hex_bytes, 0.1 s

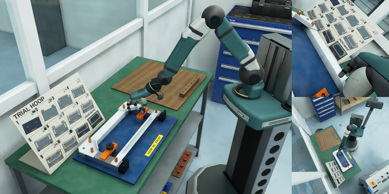R -49 839 1149, -15 99 1, -99 -15 4, 32, tips 20 13 125, 15 77 125, 6 44 74. Base. Camera 1746, 0 55 83, 100 -1 0

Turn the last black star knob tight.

7CF8248078007FB821BE0800800800800800800800800800800800800
